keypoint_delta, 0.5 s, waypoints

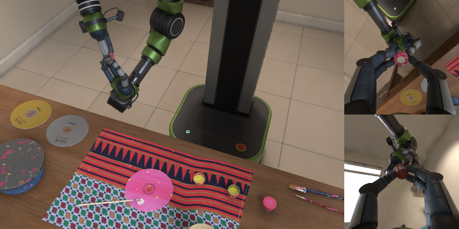R -187 610 793, -20 -98 -3, -69 12 71, 15, tips 0 -17 144, 12 16 146, -12 14 146. L -192 582 791, 15 98 9, 27 5 -96, 28, tips 0 24 145, 12 -22 147, -12 -21 147. Camera 702, 1 73 68, 100 -1 0

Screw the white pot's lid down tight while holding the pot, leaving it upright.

R500500500490501510510498490t500516494i500484494m500488495 L499501499492499517512499485t500490497i500508498m500508498
